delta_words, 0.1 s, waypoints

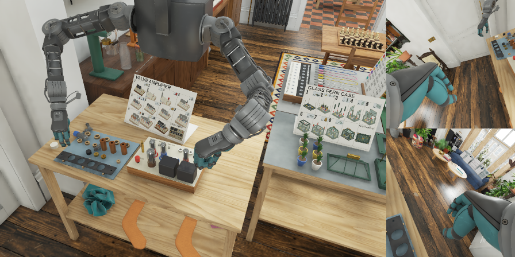R -528 859 950, -3 100 0, 19 0 -98, 38, tips 14 20 124, 24 73 125, 6 74 126, -10 40 66. L 55 647 611, -5 100 0, 98 5 18, 4, tips 15 -33 124, 16 -61 125, 7 -43 74, -10 -40 66. Base. Camera 1936, 2 63 77, 100 -3 0

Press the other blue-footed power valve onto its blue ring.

R left 1 down 3 away 3 ccw 1 open 4t501498501i500504501m500503500r500500500 L right 0 tipaway 0 open 1t500500500i499501500m500499499r500500500 B500500500
